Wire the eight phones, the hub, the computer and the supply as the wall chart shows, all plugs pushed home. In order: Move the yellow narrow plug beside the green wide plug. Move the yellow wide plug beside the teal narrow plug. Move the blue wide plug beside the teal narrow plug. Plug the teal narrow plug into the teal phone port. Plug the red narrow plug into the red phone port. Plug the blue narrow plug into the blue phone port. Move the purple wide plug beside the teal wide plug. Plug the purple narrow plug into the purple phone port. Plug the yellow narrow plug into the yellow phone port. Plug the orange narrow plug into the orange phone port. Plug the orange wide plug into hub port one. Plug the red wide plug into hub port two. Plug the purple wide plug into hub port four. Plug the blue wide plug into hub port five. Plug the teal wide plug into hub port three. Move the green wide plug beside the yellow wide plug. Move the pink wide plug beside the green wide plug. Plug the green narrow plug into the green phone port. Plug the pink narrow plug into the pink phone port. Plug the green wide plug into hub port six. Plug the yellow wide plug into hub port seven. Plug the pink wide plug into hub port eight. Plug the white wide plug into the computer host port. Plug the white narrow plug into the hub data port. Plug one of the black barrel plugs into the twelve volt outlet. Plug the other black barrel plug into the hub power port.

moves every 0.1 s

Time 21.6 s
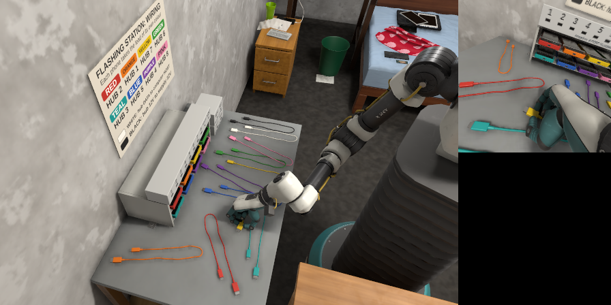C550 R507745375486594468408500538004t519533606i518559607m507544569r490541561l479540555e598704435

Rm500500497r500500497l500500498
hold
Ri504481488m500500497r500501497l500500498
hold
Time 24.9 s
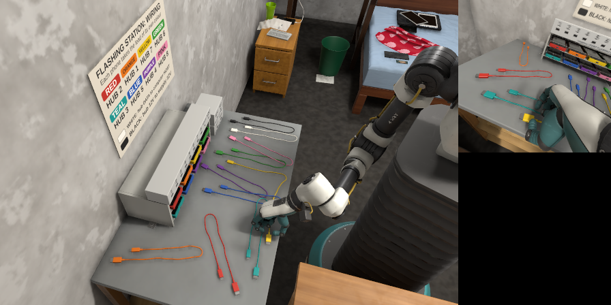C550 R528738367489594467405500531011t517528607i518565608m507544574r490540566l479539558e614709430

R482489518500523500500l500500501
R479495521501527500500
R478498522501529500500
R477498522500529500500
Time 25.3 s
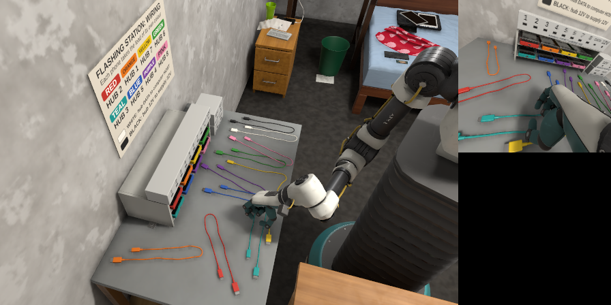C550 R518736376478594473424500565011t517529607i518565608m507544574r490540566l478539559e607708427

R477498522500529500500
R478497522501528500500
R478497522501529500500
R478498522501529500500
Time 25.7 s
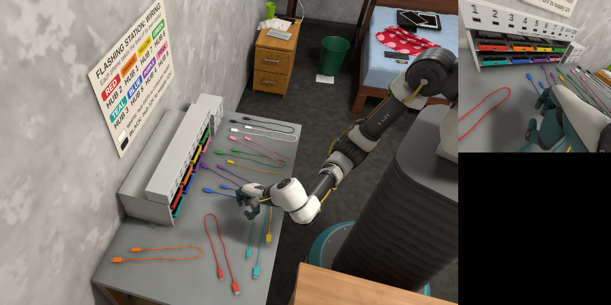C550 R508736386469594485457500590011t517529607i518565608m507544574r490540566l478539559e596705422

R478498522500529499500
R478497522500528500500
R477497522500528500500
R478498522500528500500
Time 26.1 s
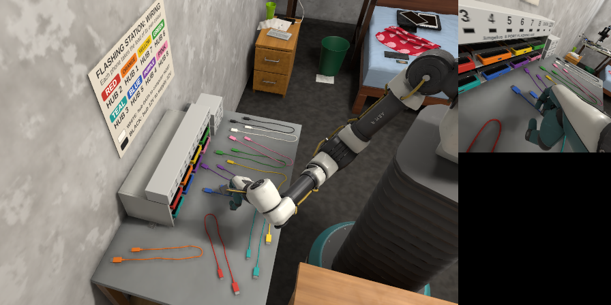C550 R499736395466594496492501600011t517529607i518565608m507544574r490540566l478539559e584699416

R480497521501526500500
R483497518501523500500
R487497513500517500500
R492497508500511500500
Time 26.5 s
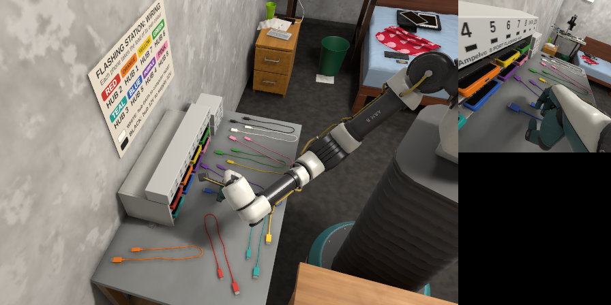C550 R491736403467594509527500596011t517529607i518565608m507544574r490540566l478539559e573691409

R497497505500506500500
hold
R501498500
hold
hold
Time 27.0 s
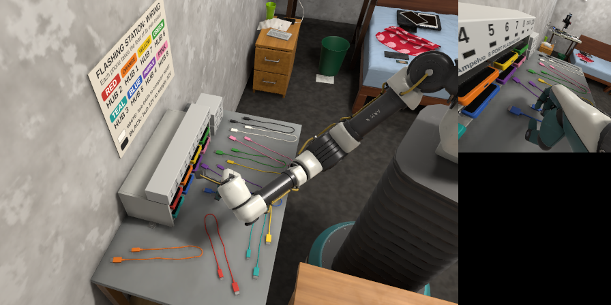C550 R490735404467594510530500595011t517529607i518565608m507544574r490540566l478539559e571689408

hold
R497502502500499500500
R492506505500498500500
R486509507500498500500
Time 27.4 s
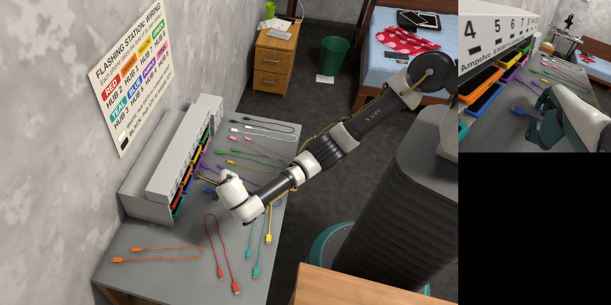C550 R487738405467594510528500596011t517529607i518565608m507544574r490540566l478539559e570689407

R484511508500498500500
R486512507500498500500
R491511505
R495509503500499501500
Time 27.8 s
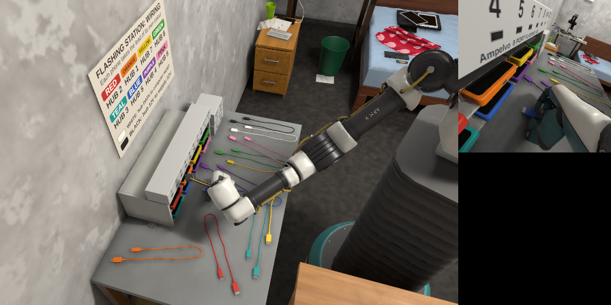C550 R481744408468594509526500596011t517529607i518565608m507544574r490540566l478539559e566684403

R499507502
R501503501
hold
hold
Rt500504500i500495500
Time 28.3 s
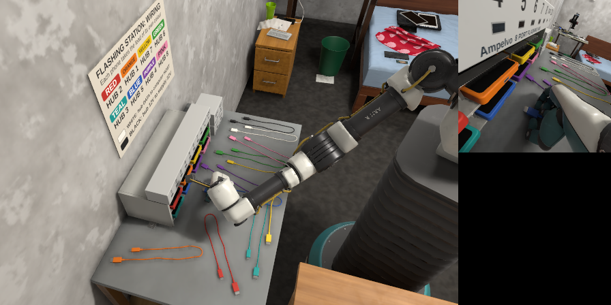C550 R481745408467594509526500597010t517529606i518565608m507544574r490540566l478539559e566682402

hold
Ri500495500
Rt500502500i501495500
Rt500501499i500497499
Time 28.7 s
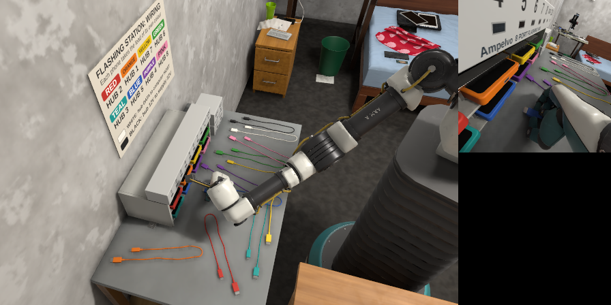C550 R481745408467594509526500597005t518532606i518560608m507544574r490540566l478539559e566682402

Rt501508496i502491495m500500498r500500497l501500498
Rt502516492i503486491m500500497
Rt502518491i504484490m500500497r500500497l501500497
Rt502519490i504482490m500500497r500500497
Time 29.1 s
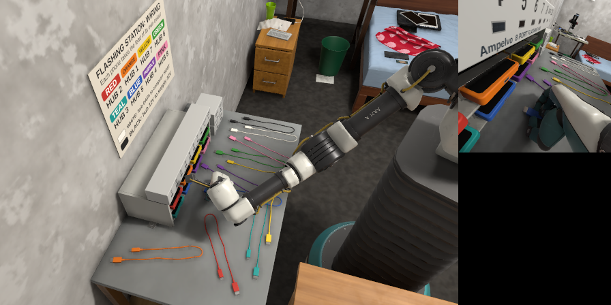C550 R481745408467594509526500597004t519533606i518560607m507544571r490540563l479539556e566682402

Rm500500497r500500497l500500498
Rt501519489i504482489m500500497r500500497l500500498
Rm500500497r500500497l500501498
R502500500
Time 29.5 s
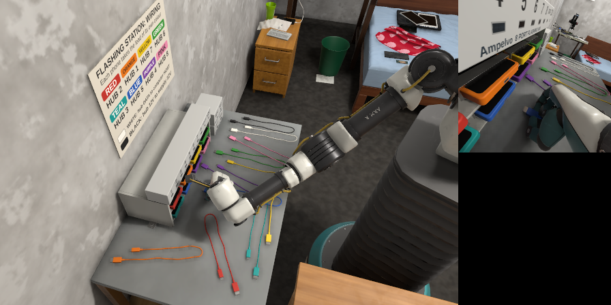C550 R481745408467594509526500597004t519533606i518560607m507544567r490540560l479540554e566682402

R502496500500499500500m500500497r500501497l500501498
R503491497500497500500
R503487490500491500500t501517490i504483490m500501497l500501498
R504486483500484500500t500513493i503487493r500501498
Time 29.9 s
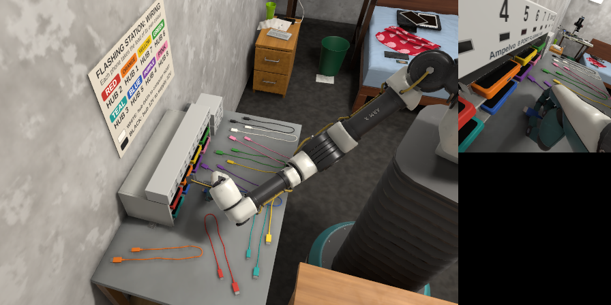C550 R481742405466594506517500599004t519533606i518560608m507544563r490541557l478541551e567685404

R506487478500480500500t499508496i502491496m500501498l500501499
R506488477500479500500i501491495r499501499
R507491476500479500500r499502499
R508494476500479500500t501508496
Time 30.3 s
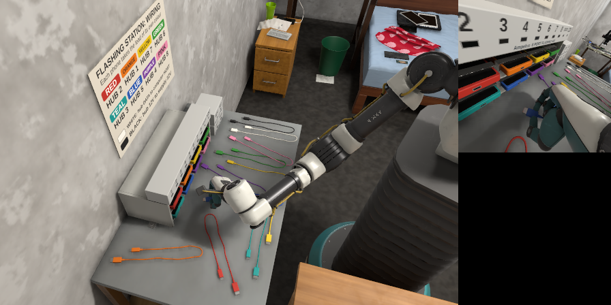C550 R483738395466594496486500599004t517533606i519560608m507545562r490543555l478542551e574692409

R509496474500478500500
R509497474500479501500
R510497475499479501500
R511498475499479500500
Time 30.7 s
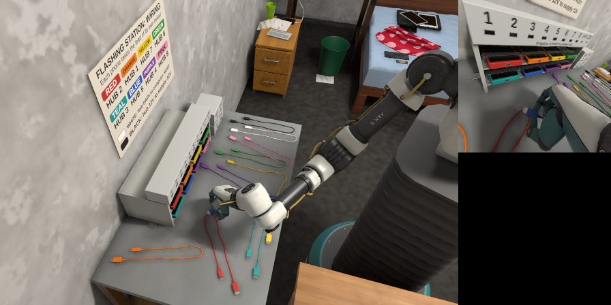C550 R487737384469594485456500590004t517533606i518560608m507545562r490543555l478542551e580697411

R512498476500480500500
R514498477500481500500
R516499479500483500500
R517499480499484500500
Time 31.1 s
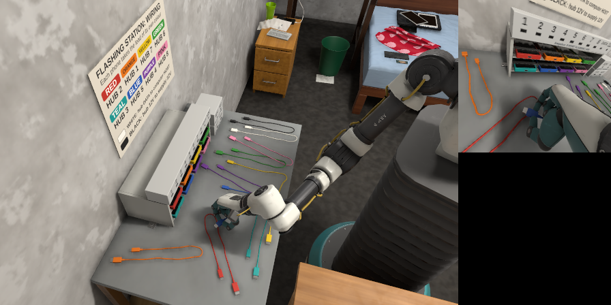C550 R492738375474594479436500577004t517533606i518560608m507545562r490543555l478542551e586700413

R517499480499484500500
R517499480499484500500
R517504482500486500500
R515509484500488500500
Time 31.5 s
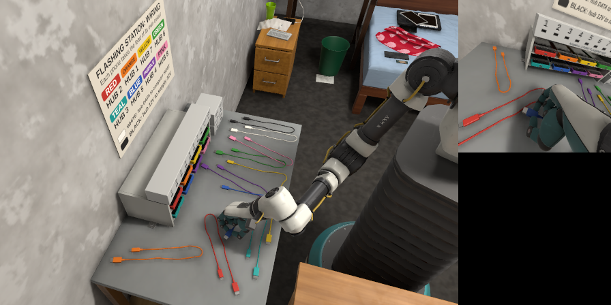C550 R500739365480594473420500559004t517533606i518560608m507545562r490543555l478542551e592703414

R510513490500492500500
R504513496
R502509499
hold
